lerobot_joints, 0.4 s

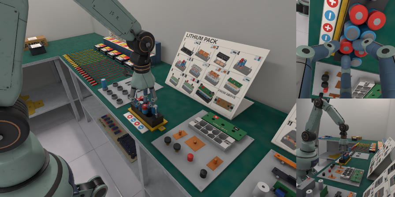R joints 5 9 117 2 44 8, 387 -30 82, -1 1 -100, 97 -24 -1, 25, tips 0 -19 147, 19 11 147, -17 11 147. Torso joints 178. Base. Camera 73 -491 490, 48 67 -57, 79 -62 -5
{"j1.pos": 4.6, "j2.pos": 9.0, "j3.pos": 116.7, "j4.pos": 1.9, "j5.pos": 43.9, "j6.pos": 8.2, "grip.pos": 17, "thumb_x.pos": 0.0, "thumb_y.pos": -19.2, "thumb_z.pos": 146.9, "index_x.pos": 18.6, "index_y.pos": 11.1, "index_z.pos": 146.8, "middle_x.pos": -17.3, "middle_y.pos": 10.6, "middle_z.pos": 147.0, "t1.pos": 178.5, "forward.pos": 0.0, "left.pos": 0.0, "turn_left.pos": 0.0}

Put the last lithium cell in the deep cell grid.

{"j1.pos": 4.6, "j2.pos": 9.0, "j3.pos": 116.7, "j4.pos": 1.9, "j5.pos": 43.9, "j6.pos": 8.2, "grip.pos": 21, "thumb_x.pos": 0.0, "thumb_y.pos": -22.0, "thumb_z.pos": 146.9, "index_x.pos": 20.1, "index_y.pos": 11.4, "index_z.pos": 146.8, "middle_x.pos": -18.8, "middle_y.pos": 11.5, "middle_z.pos": 146.9, "t1.pos": 178.5, "forward.pos": 0.0, "left.pos": 0.0, "turn_left.pos": 0.0}
